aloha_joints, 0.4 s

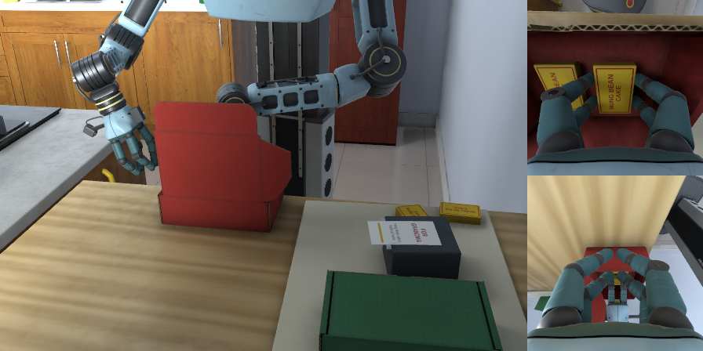R joints 26 25 -35 91 55 -91 -160, 450 -109 102, -10 36 -93, -97 -25 0, 3, tips 18 -10 131, 19 9 131, -19 10 131, -19 -9 131. L joints 30 26 -63 94 39 -87 -19, 393 90 28, -1 0 -100, -24 97 1, 45, tips 18 30 131, 19 -31 131, -19 -31 131, -19 30 131. Torso joints 867. Base. Camera 1336 633 616, -80 -41 -44, -44 90 -3
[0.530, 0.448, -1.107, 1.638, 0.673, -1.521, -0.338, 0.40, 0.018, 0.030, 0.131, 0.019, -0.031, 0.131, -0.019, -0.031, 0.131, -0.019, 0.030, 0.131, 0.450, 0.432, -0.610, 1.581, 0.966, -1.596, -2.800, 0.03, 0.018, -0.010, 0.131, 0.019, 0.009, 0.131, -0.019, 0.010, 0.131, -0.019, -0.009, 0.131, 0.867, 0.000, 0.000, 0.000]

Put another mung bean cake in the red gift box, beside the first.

[0.523, 0.447, -1.112, 1.620, 0.664, -1.496, -0.346, 0.27, 0.018, 0.020, 0.129, 0.019, -0.015, 0.127, -0.019, -0.015, 0.127, -0.019, 0.014, 0.127, 0.451, 0.432, -0.610, 1.580, 0.966, -1.596, -2.800, 0.03, 0.018, -0.010, 0.131, 0.019, 0.010, 0.131, -0.019, 0.010, 0.131, -0.019, -0.009, 0.131, 0.867, 0.000, 0.000, 0.000]
